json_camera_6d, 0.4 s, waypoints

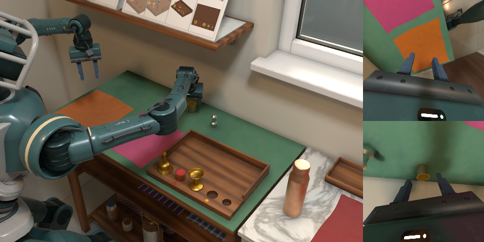R 37 -82 1630, 9 40 91, -99 -7 13, 63. L -354 -175 1530, 2 80 60, -97 15 -16, 44. Base. Camera 983, -2 -80 -60
{"right": {"position": [0.037, -0.082, 1.630], "rotation": [-0.121, 0.912, -0.393, -0.988, -0.073, 0.135], "gripper": 0.063}, "left": {"position": [-0.354, -0.175, 1.530], "rotation": [0.223, 0.584, -0.781, -0.975, 0.151, -0.165], "gripper": 0.044}, "base": [0.000, 0.000, 0.000]}

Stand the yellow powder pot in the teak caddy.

{"right": {"position": [0.042, -0.070, 1.664], "rotation": [-0.120, 0.912, -0.391, -0.988, -0.072, 0.136], "gripper": 0.063}, "left": {"position": [-0.354, -0.175, 1.530], "rotation": [0.223, 0.584, -0.781, -0.975, 0.151, -0.165], "gripper": 0.044}, "base": [0.000, 0.000, 0.000]}
